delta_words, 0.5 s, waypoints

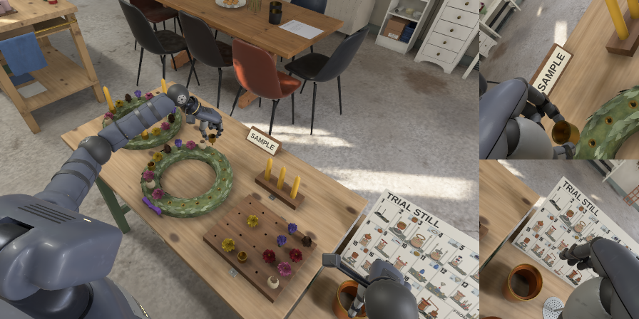R 297 653 226, 0 100 0, 65 0 76, 96, tips 15 -12 123, 21 106 124, 4 106 125, -13 107 122, -28 104 102. L -76 766 825, 0 100 0, -95 0 -31, 14, tips 15 -27 124, 15 -66 125, 7 -45 62, -10 -42 56, -22 -42 51. Base. Camera 869, 3 73 68, 100 -4 0

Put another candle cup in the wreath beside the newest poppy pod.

R right 0 L right 1 down 45 close 14t501492498i501509498m500500500r500500500l500500500 B500500500
